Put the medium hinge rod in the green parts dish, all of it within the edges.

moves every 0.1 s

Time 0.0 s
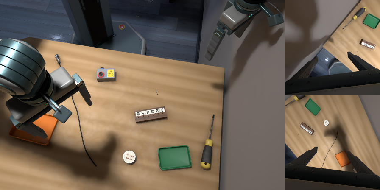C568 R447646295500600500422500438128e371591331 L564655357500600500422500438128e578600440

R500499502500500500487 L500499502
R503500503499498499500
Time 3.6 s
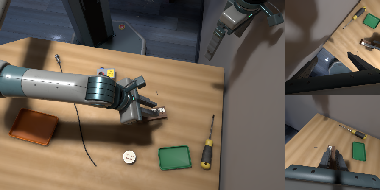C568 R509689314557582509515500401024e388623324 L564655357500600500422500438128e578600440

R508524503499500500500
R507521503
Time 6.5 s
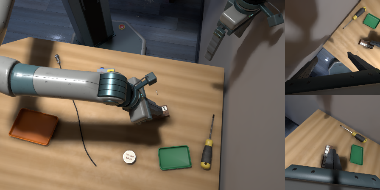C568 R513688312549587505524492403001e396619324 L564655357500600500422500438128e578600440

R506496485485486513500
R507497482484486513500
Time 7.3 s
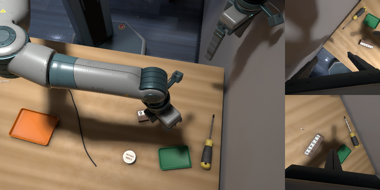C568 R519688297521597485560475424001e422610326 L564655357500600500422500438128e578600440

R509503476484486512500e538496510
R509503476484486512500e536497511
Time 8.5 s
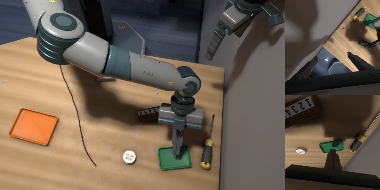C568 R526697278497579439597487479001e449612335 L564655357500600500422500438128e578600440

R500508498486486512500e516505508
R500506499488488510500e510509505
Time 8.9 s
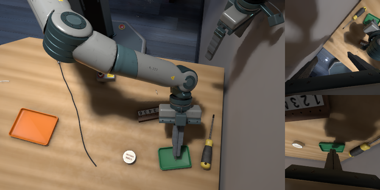C568 R526699278498569427600498496001e452613336 L564655357500600500422500438128e578600440

R499504500497498502500e502512501
R499502500e502509501
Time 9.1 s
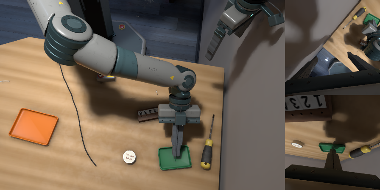C568 R526700277498567426600500497001e452615336 L564655357500600500422500438128e578600440

Re503505502
hold
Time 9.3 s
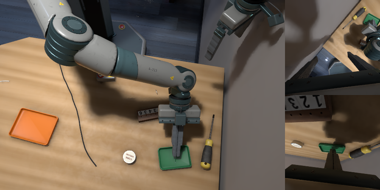C568 R526701277498567426600500497001e452616336 L564655357500600500422500438128e578600440

hold
hold
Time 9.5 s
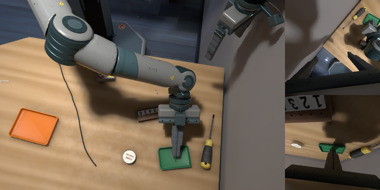C568 R526701278498567426600500497001e452616336 L564655357500600500422500438128e578600440

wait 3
R499498500
hold
hold
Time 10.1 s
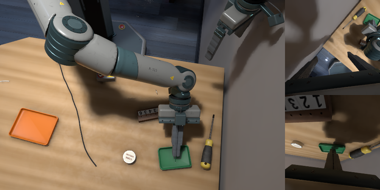C568 R526701277498567426600500497001e452616336 L564655357500600500422500438128e578600440

R499499500500500500517
R499499501
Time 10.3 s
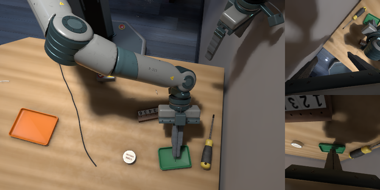C568 R526701277498567426600500497010e452616336 L564655357500600500422500438128e578600440

hold
hold
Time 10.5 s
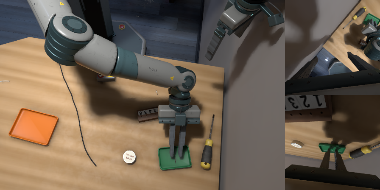C568 R526701277498567426600500497018e452616336 L564655357500600500422500438128e578600440

R499495501
R499489501
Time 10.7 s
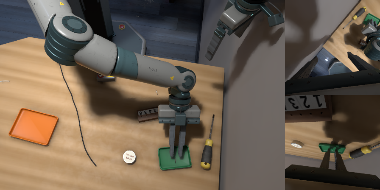C568 R526701277498567426600500497018e452616336 L564655357500600500422500438128e578600440

R499477500
R499465501
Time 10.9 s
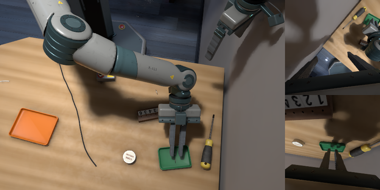C568 R526698277498567426600500497018e451614336 L564655357500600500422500438128e578600440

R499456501500500500532
R499452502
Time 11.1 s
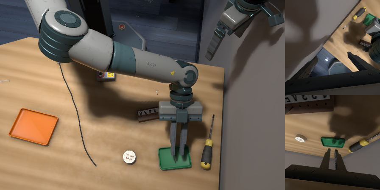C568 R526691277498567426600500498023e450609336 L564655357500600500422500438128e578600440

R499456501e497475502
R500465501
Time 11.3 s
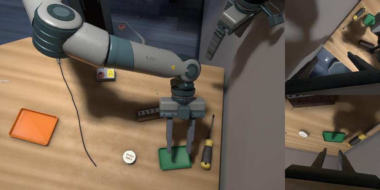C568 R526683278498567426600500498050e448604336 L564655357500600500422500438128e578600440

R500477500
hold
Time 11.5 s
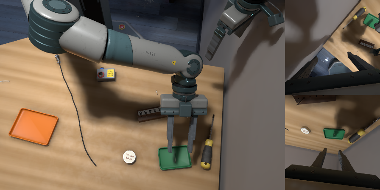C568 R526678278498567426600500498050e448601336 L564655357500600500422500438128e578600440

hold
hold
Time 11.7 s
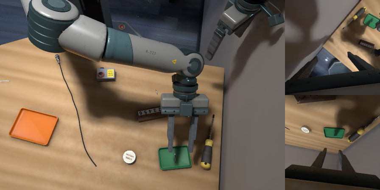C568 R526677277498567426600500497050e448601336 L564655357500600500422500438128e578600440

hold
hold
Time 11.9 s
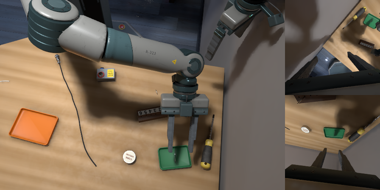C568 R526677277498567426600500497050e448601336 L564655357500600500422500438128e578600440

hold
hold
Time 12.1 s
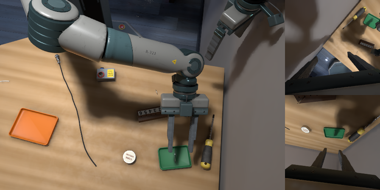C568 R526677277498567426600500497050e448601336 L564655357500600500422500438128e578600440

hold
hold
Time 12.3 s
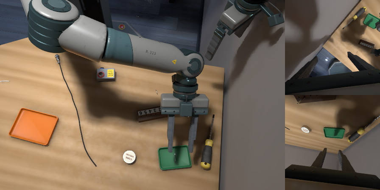C568 R526677277498567426600500497050e448601336 L564655357500600500422500438128e578600440

done
